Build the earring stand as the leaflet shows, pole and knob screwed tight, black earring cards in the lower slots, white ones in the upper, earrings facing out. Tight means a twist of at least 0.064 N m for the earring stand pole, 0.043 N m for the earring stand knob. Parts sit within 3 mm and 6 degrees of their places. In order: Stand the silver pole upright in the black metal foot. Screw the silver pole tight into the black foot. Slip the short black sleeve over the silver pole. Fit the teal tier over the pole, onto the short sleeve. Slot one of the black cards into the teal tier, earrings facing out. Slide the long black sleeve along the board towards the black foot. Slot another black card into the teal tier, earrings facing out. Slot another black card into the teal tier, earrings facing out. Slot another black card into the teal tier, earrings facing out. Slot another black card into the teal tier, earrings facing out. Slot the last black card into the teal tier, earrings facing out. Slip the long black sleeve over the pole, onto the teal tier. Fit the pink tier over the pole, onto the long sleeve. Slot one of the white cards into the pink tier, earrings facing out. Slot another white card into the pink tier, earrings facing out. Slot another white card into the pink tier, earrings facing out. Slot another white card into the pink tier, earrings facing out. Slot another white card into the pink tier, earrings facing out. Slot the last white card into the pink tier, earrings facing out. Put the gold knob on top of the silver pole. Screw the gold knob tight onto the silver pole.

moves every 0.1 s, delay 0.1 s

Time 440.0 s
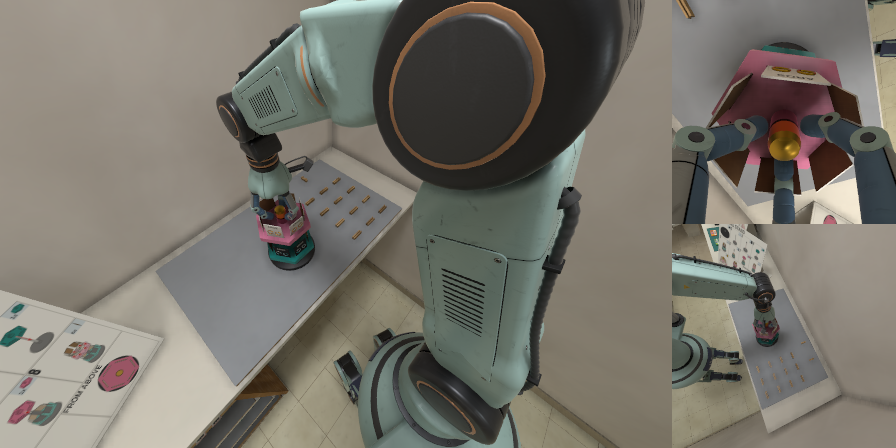C554 R466614339501600499516499401034t500476646i522512646m478512647e524516285

R500500500500490500500
R500500500
hold
Rt500504501i496498501m505497500
hold
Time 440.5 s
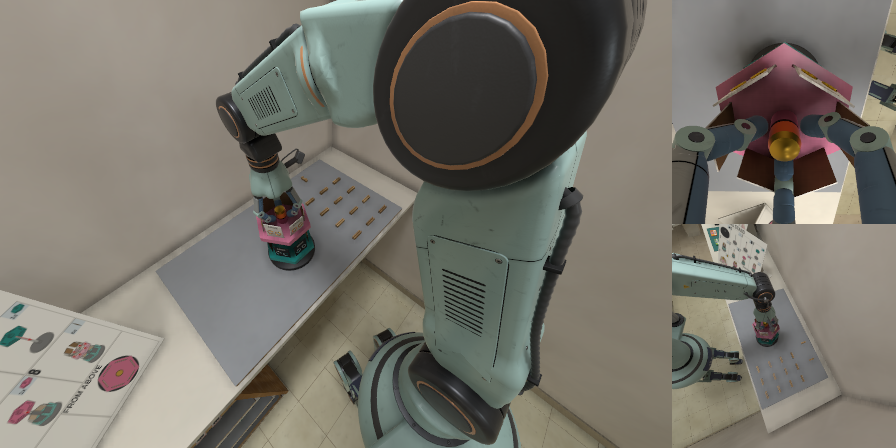C554 R466614339501600500534499406033t500476646i521512646m479512647e524516285

R500500500500501500500t500504500i496498500
Rt500506500i495497500m505497500
R500500500500505500500t500506500i495497500m501500500
R500500500500525500500t500501500i498499499m503499499
R500500500500545500500t500503497i494497496m507496496
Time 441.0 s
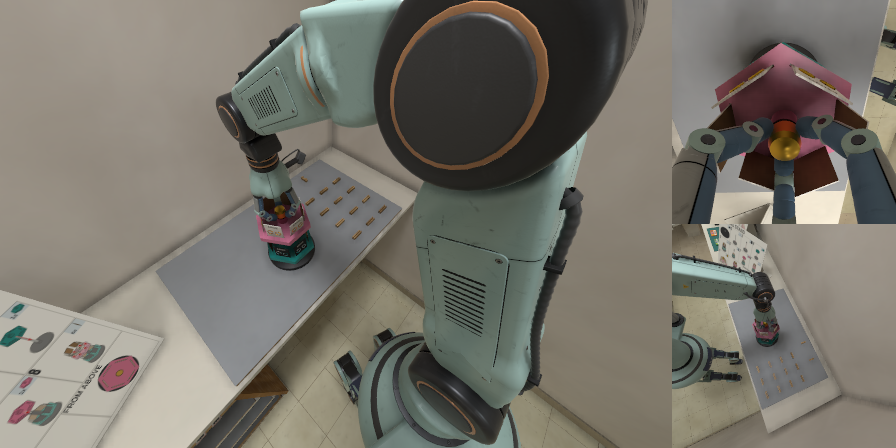C554 R466613339501600500518500402024t500481648i518510648m482511648e524516285

R500501500500555500500t500507496i490494494m511493494
R500500500500556500500t500509496i488493494m512492494
R500500500500557500500
R500500500500556500500
R500500500500555500500t500508496
